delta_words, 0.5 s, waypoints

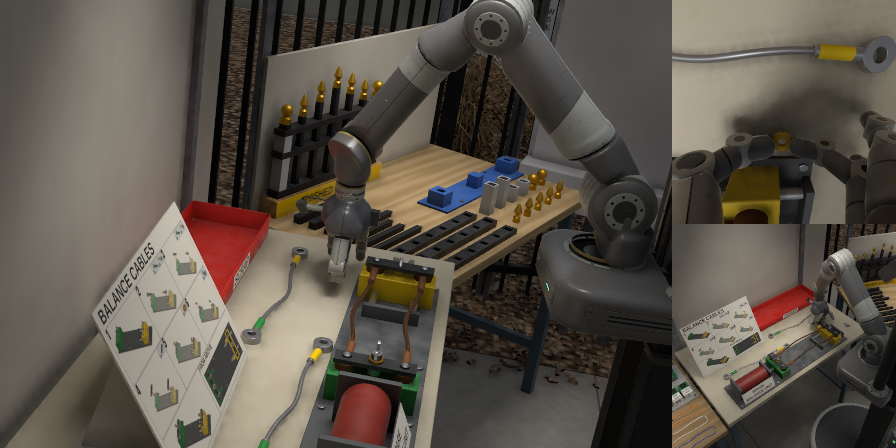R 123 886 1931, 2 100 8, 16 -9 98, 15, tips 0 -22 158, 30 98 176, 0 16 161, -30 98 176. Camera 1751, 5 38 93, 99 -13 0

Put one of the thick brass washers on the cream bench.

R down 15 tipleft 1 close 15t500508496i500500500m500487493r500500500
